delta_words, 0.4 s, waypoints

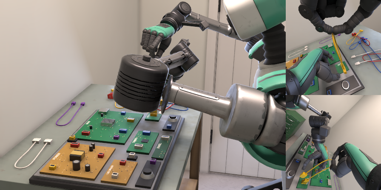R 30 311 1224, -34 88 -35, -38 -46 -80, 0, tips 17 41 107, 19 54 108, 6 45 63, -10 43 56, -22 42 50. L 32 436 1196, 9 93 36, 97 1 -26, 34, tips 15 -13 125, 15 -80 126, 6 -43 74, -10 -40 66, -21 -39 60. Base. Camera 514, 0 32 95, 100 0 0

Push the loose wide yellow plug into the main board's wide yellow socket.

R left 8 down 3 near 26 tipaway 0t502508495i502493496m500500500r500500500l501499501 L left 2 up 16 near 44 cw 6 close 1t500499500i500501500m500500500r500500500l500500500 B500500500
